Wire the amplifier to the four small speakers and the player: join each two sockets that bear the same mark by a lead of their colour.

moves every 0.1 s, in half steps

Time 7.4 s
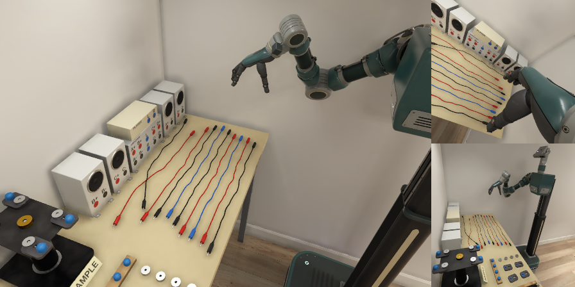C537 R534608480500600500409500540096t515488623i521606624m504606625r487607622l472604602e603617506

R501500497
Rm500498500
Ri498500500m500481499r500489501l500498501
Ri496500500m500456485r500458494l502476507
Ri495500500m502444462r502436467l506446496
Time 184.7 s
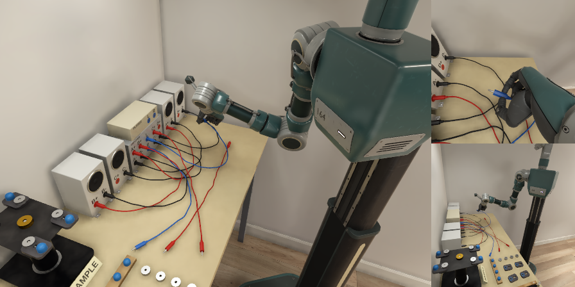C537 R493657496463591520570513570002t518535606i519558607m507545563r490543556l478542551e570636449

R428482459495466504500e469498513
R423484461494466505500e462498514
R419486464495466504500e455496515
R416488467495468504500e449494515
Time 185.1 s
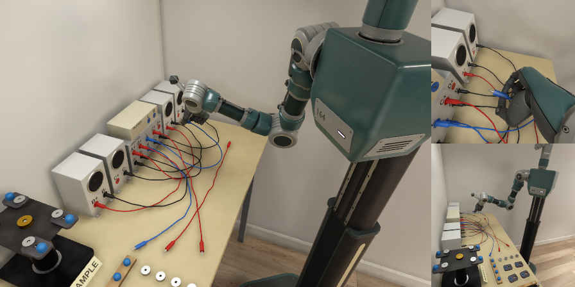C537 R476654488458590508551517584002t518535606i519558607m507545563r490543556l478542551e563635452

R410492475494470502500e439490516
R406498483494472502500e435488514
R412504497497480503500t500504499i500495498e437488513
R426508503498488501500
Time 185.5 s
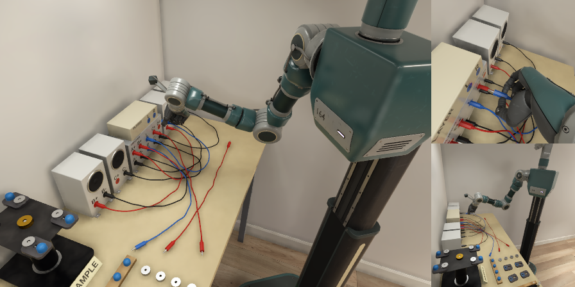C537 R457655485456590498536520591002t518534606i518557607m507545563r490543556l478542551e550633455

R450508506t501506498i501494497
R471504506t501507497i501493496
R490502504t501506497i501494497
Rt501503499i501497498
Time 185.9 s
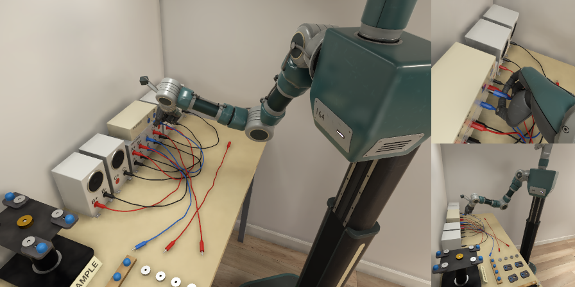C537 R451656487456590497535520592001t518535606i518557607m507545563r490543556l478542551e543632455

hold
hold
hold
hold
R506498498
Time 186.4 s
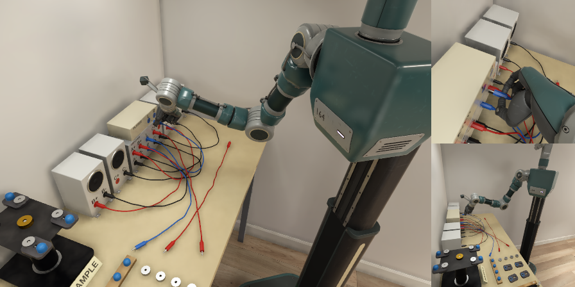C537 R451656487456590497535520592002t518534606i519558607m507545563r490543556l478542551e543632455

hold
hold
hold
R494502500499502498500
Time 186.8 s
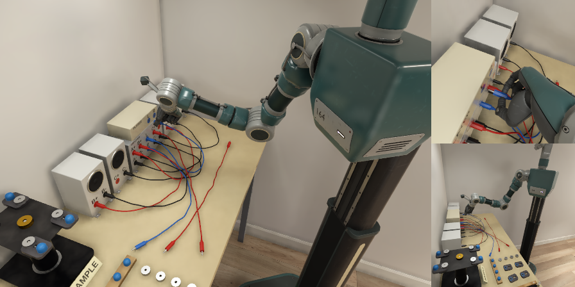C537 R451656486456590497535520592002t518534606i519558607m507545563r490543556l478542551e544632455

R490504501498504494500
R487502501
R491500502
R494498502
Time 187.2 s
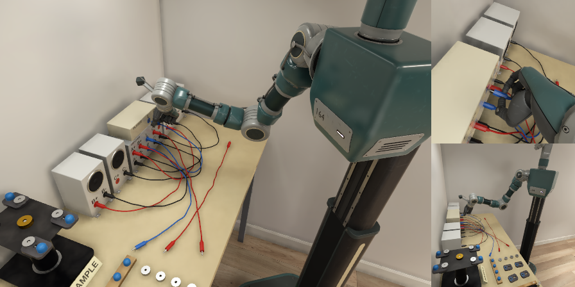C537 R449657487459591497537520591002t518534606i519558607m507545563r490543556l478542551e540631455

R498498501
R499498498
hold
hold
